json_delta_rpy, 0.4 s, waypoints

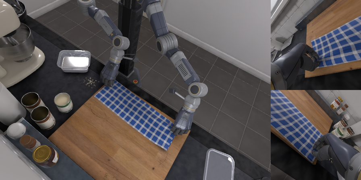R 481 307 946, 0 0 -100, 99 15 0, 7, tips 15 37 124, 21 59 125, 4 59 125, -12 55 122, -27 57 110. L 495 720 946, 4 1 -100, -98 -21 -4, 6, tips 16 -36 123, 21 -57 125, 4 -57 125, -13 -52 122, -28 -54 110. Camera 918 659 1754, -50 -23 -83, -57 81 12

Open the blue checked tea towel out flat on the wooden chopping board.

{"right": {"position": {"x": 2.8, "y": 0.1, "z": -1.1}, "grip": 0.34, "thumb": {"thumb_x": -0.1, "thumb_y": -15.1, "thumb_z": 0.1}, "index": {"index_x": 0.0, "index_y": 11.4, "index_z": 1.2}, "middle": {"middle_x": 0.1, "middle_y": 12.2, "middle_z": 0.1}, "ring": {"ring_x": 0.0, "ring_y": 12.5, "ring_z": -0.1}, "little": {"little_x": -0.1, "little_y": 14.4, "little_z": 0.0}}, "left": {"position": {"x": 2.5, "y": 0.6, "z": 1.7}, "grip": 0.00, "thumb": {"thumb_x": 1.0, "thumb_y": -16.5, "thumb_z": -6.1}, "index": {"index_x": -1.1, "index_y": 11.1, "index_z": -3.3}, "middle": {"middle_x": 0.0, "middle_y": 5.4, "middle_z": -2.1}, "ring": {"ring_x": 0.0, "ring_y": 1.4, "ring_z": 0.0}, "little": {"little_x": -0.2, "little_y": 1.3, "little_z": 0.0}}}
